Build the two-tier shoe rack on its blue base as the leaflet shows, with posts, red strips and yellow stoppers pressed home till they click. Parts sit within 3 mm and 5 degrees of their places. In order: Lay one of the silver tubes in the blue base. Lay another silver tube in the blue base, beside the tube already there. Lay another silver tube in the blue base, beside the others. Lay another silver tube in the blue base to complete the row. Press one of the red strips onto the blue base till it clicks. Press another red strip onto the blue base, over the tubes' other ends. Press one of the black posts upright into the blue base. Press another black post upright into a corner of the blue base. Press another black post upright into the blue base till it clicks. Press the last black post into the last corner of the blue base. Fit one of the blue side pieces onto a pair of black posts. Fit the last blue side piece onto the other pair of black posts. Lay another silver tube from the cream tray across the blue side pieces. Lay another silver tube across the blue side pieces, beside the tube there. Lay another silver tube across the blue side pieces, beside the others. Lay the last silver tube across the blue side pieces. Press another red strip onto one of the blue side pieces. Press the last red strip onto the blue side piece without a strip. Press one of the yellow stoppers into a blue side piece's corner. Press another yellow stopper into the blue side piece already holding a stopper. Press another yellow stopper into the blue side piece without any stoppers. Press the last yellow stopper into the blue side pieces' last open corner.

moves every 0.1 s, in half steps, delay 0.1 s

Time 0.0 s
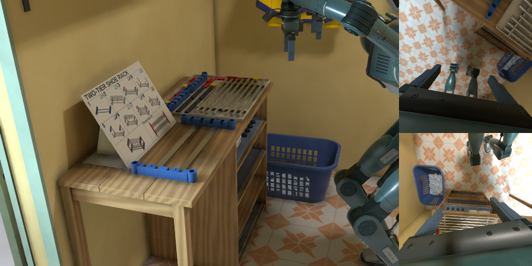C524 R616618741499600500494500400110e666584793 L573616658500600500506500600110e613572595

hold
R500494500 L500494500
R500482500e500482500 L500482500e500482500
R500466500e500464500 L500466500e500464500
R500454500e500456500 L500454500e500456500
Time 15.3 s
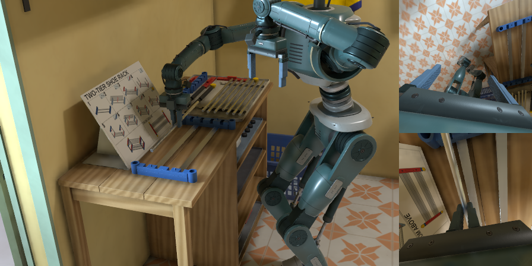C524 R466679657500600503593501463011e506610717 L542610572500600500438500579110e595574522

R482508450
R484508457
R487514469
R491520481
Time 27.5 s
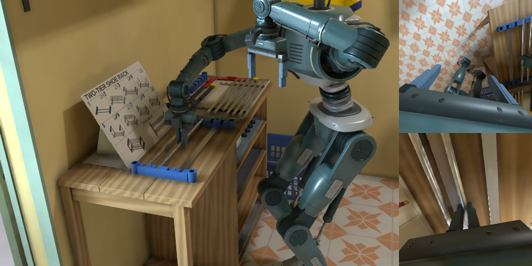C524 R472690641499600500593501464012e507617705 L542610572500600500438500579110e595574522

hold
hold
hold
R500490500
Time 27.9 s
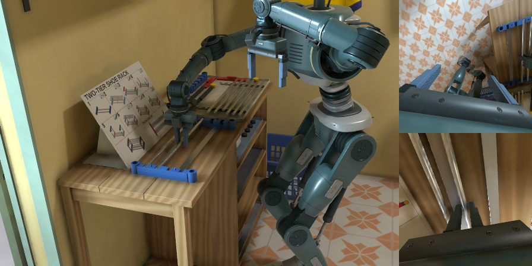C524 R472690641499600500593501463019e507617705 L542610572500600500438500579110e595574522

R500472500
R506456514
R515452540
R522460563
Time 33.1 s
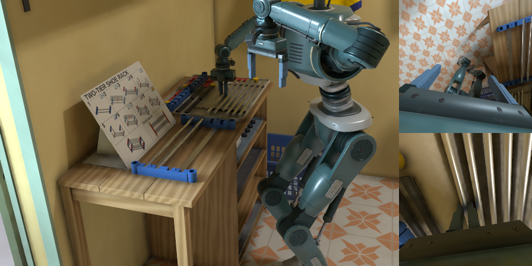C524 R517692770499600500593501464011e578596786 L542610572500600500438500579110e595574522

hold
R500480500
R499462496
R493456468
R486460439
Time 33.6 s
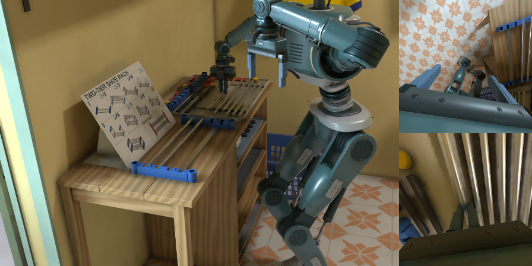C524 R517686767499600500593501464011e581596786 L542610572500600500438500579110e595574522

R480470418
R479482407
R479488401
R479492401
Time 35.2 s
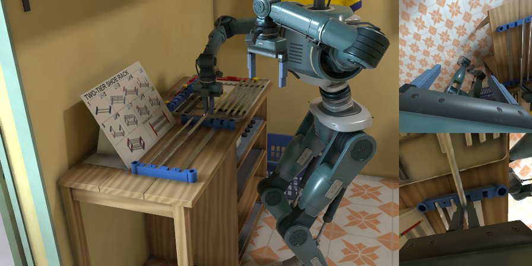C524 R497679681499600500593501464011e518608751 L542610572500600500438500579110e595574522

R485498433
R489498455
R495500477
R498500493500502500500
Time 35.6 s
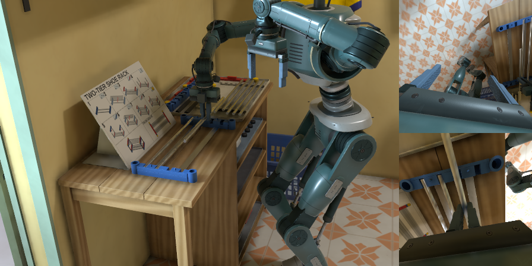C524 R495679670499600500593501464011e513609741 L542610572500600500438500579110e595574522

hold
hold
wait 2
R501500503
hold
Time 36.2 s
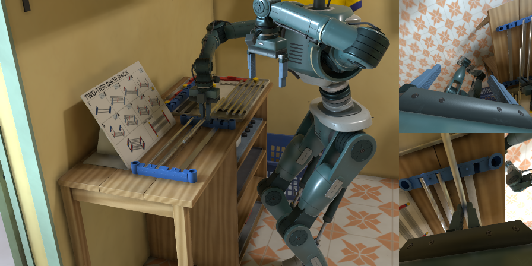C524 R495679670499600500593501463011e513609742 L542610572500600500438500579110e595574522

hold
hold
R491500481
R482500459
R476500442503500499500
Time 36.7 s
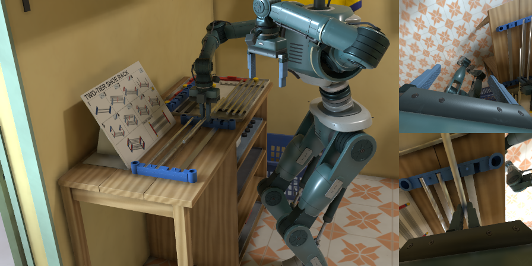C524 R494679667499600500593501463011e511610737 L542610572500600500438500579110e595574522

R476500436
R476502436502500501500
R475502438502500501500
R477504440
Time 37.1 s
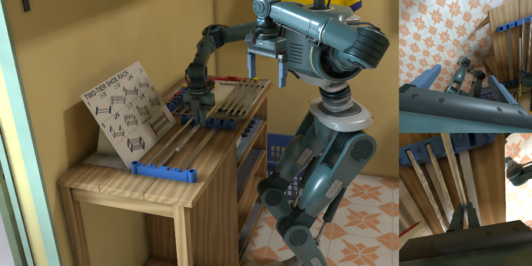C524 R489679653500600502593501463011e507611722 L542610572500600500438500579110e595574522

R479506447502500501500
R481506452
R482508457e497500449
R487516469
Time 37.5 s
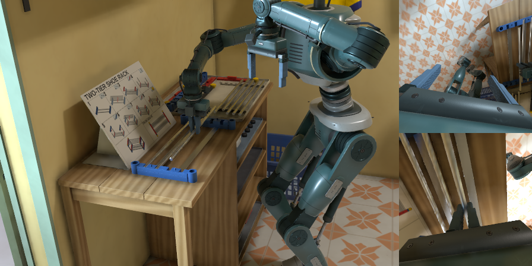C524 R484681642500600503593501463011e506612709 L542610572500600500438500579110e595574522

R491520481
R497522491
R499522497
R501520498
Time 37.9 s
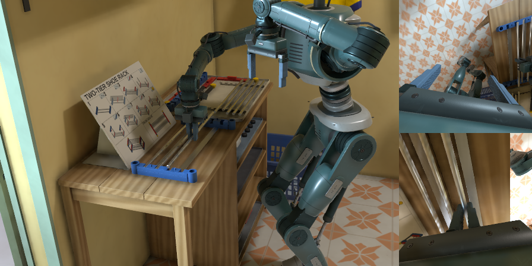C524 R482685638500600503593501463011e506615706 L542610572500600500438500579110e595574522

R499516496
R497512495498500499500
R499510497496500501500
R500510500495500503500
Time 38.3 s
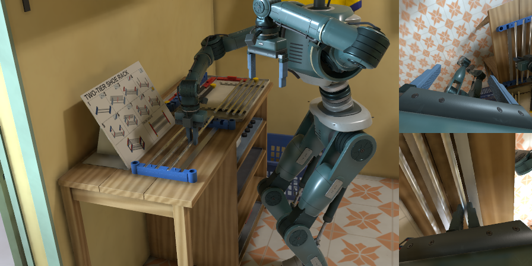C524 R482689637500600502593501463011e507617705 L542610572500600500438500579110e595574522

R500510500
R500506500498500499500
hold
hold
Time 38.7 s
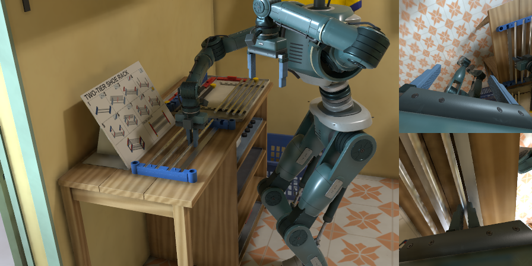C524 R482690637499600500593500463011e507618706 L542610572500600500438500579110e595574522

R499500502499500502510
R500500500499500502508
R500500500500500500500
hold
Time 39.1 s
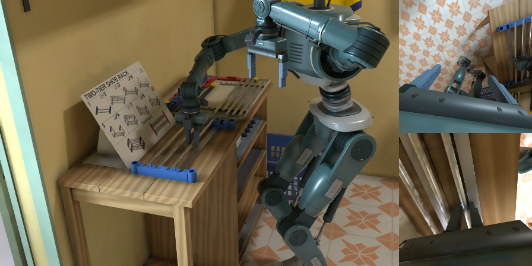C524 R482690637499600500593501463019e507618706 L542610572500600500438500579110e595574522

R500490500
R500472500
R505458516
R514456542
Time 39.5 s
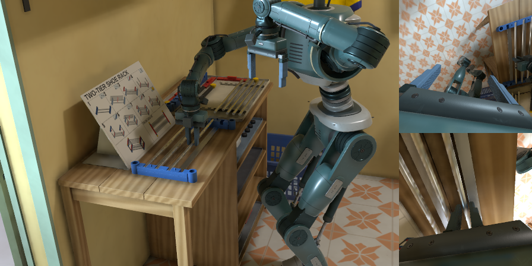C524 R482686638499600500593501463019e506615709 L542610572500600500438500579110e595574522

R522466570e499476575
R529478587e507478590
R531488596e516484595
R532494598
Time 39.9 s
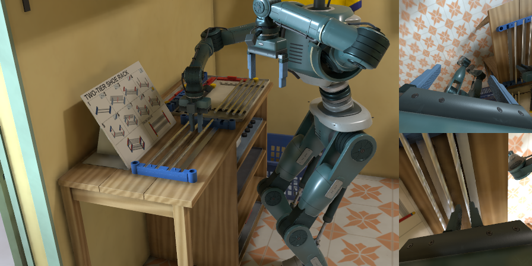C524 R488679657498600500593501463019e508610728 L542610572500600500438500579110e595574522

R532498598
R532498598
R534500599
R532502598
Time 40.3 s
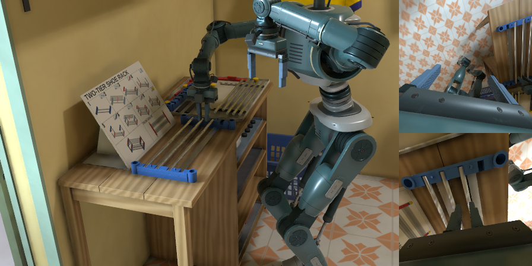C524 R495678676498600499593501463019e517609749 L542610572500600500438500579110e595574522

R532502598
R532500598e566480577
R532500598
R533500596
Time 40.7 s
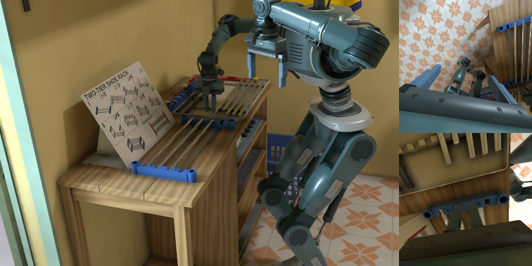C524 R502679698498600500593501463019e532605767 L542610572500600500438500579110e595574522

R532502598
R530502597
R532500598
R532500598500498500500
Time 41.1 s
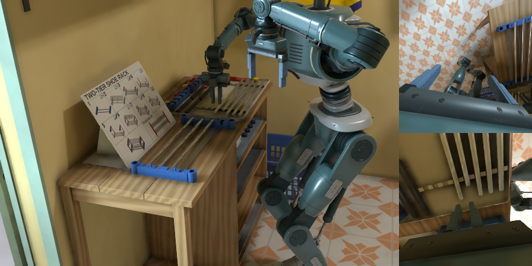C524 R509679720499600500593501464019e553602780 L542610572500600500438500579110e595574522

R532500598
R530502597
R530502597
R531502596
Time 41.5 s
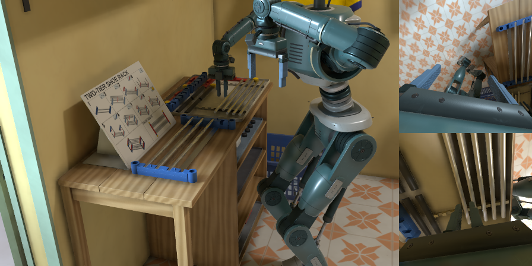C524 R516679742499600500593501464019e574597786 L542610572500600500438500579110e595574522

R531504596e575486502
R531508594e568494498
R526510579e549492497
R518512556
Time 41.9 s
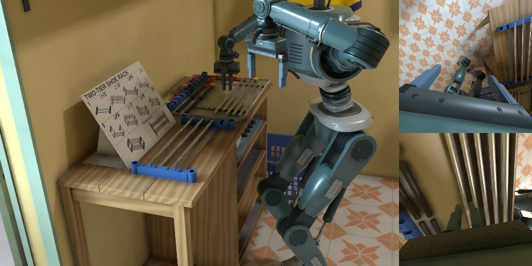C524 R523680763499600500593501464019e589595786 L542610572500600500438500579110e595574522

R509510530
R505506512
R501502503
hold
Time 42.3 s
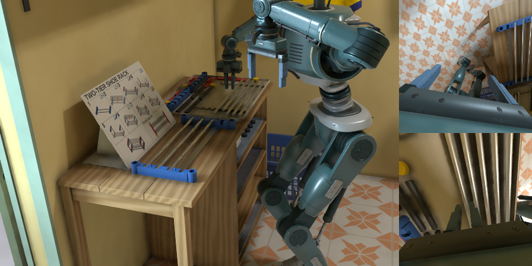C524 R525682769499600500593501464019e591594785 L542610572500600500438500579110e595574522

hold
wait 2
R499500497
hold
hold
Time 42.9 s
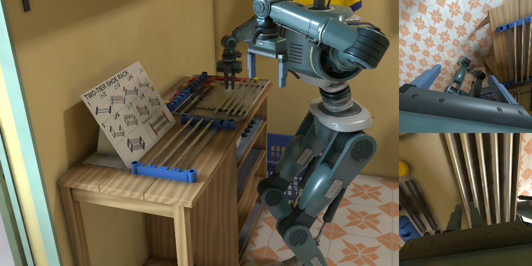C524 R525682768499600500593501464019e590594785 L542610572500600500438500579110e595574522

hold
R498516499
R498530499
R500534500
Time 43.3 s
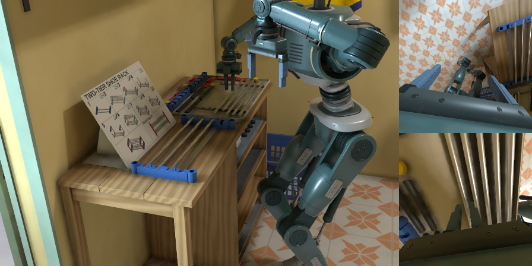C524 R524685768499600500593501464019e588594786 L542610572500600500438500579110e595574522

R500532500
R500528500
R500522500
R500512500
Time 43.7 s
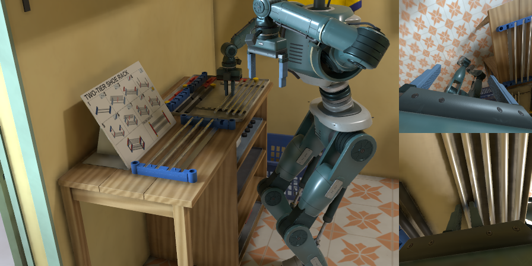C524 R524692768499600500593501464019e585595786 L542610572500600500438500579110e595574522

hold
hold
R500500500500500500481
hold
hold
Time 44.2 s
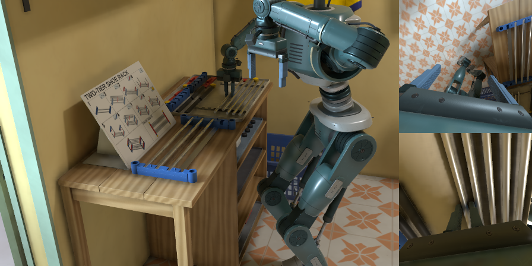C524 R524692768499600500593501464012e584595786 L542610572500600500438500579110e595574522

hold
hold
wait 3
R500480500
R499460496
